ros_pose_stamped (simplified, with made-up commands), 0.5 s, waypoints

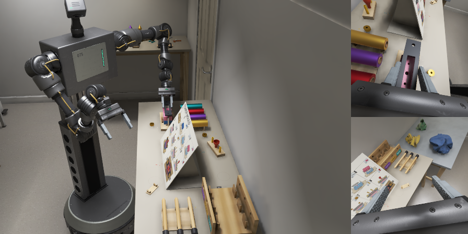R 556 -200 1197, 73 -6 -68, -8 -100 0, 106. L 332 393 985, 49 -51 -71, -72 -70 0, 43. Base. Camera 1453 -922 1968, -53 66 -53, 78 63 0
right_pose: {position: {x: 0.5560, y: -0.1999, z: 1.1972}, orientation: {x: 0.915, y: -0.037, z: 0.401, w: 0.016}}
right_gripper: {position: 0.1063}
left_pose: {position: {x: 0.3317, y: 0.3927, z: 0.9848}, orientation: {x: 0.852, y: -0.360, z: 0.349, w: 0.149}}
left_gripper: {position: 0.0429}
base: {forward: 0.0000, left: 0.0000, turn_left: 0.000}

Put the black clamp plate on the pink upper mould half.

left_pose: {position: {x: 0.3319, y: 0.3926, z: 0.9714}, orientation: {x: 0.854, y: -0.360, z: 0.345, w: 0.150}}
left_gripper: {position: 0.0332}
